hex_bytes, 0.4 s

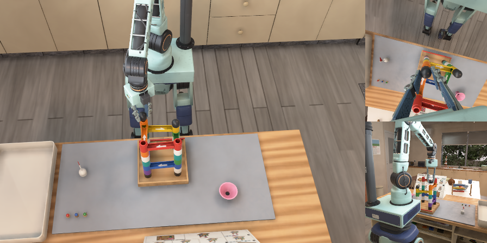R -141 1228 844, -1 100 0, 83 0 55, 31. Base. Camera 1541, 1 83 55, 100 -1 0

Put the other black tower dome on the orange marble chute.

7FE80C832800800800FF9800800800
